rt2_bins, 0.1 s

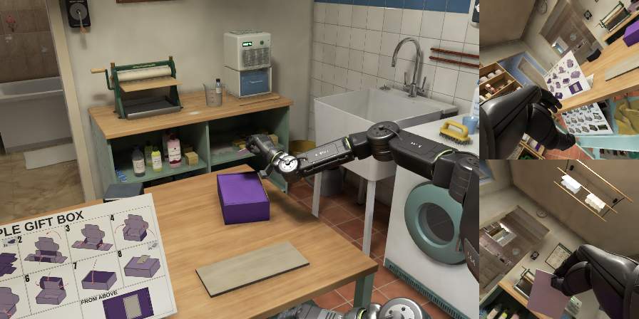R 603 -671 210, 57 -71 -41, 25 -32 91, 0, tips 12 35 104, 17 43 106, 3 45 105, -10 42 101, -24 40 91. L 503 152 193, 38 -19 -91, -81 41 -42, 48, tips 13 -9 104, 17 -70 105, 3 -70 105, -11 -71 102, -23 -72 92. Base. Camera 568 675 765, 5 -91 -41, -100 -4 -3

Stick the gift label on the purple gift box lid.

0 128 128 128 128 128 128 254 128 128 128 128 128 128 128 128 128 128 128 128 128 128 128 128 128 128 128 128 128 104 128 128 128 128 128 128 128 128 128 128 128 128 128 128 128 127 127 128
